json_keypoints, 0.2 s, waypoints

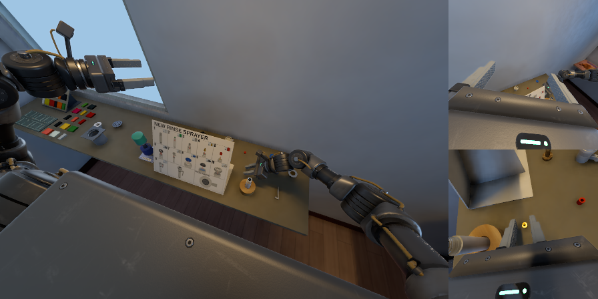R 513 41 890, -4 70 -71, 100 5 0, 27. L 446 396 1381, 79 -57 -25, -59 -81 -2, 110. Camera 119 26 1602, 55 20 -81, 34 -94 0
{"right": {"points": [517.1, -43.4, 975.3, 489.6, 39.4, 889.8, 536.2, 41.8, 889.8]}, "left": {"points": [351.9, 464.0, 1410.5, 408.0, 343.4, 1379.9, 484.6, 448.4, 1382.2]}}

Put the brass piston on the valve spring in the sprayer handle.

{"right": {"points": [517.0, -40.9, 960.1, 489.4, 42.0, 874.5, 536.1, 44.4, 874.5]}, "left": {"points": [351.9, 463.6, 1410.7, 408.0, 343.0, 1380.0, 484.5, 448.0, 1382.4]}}
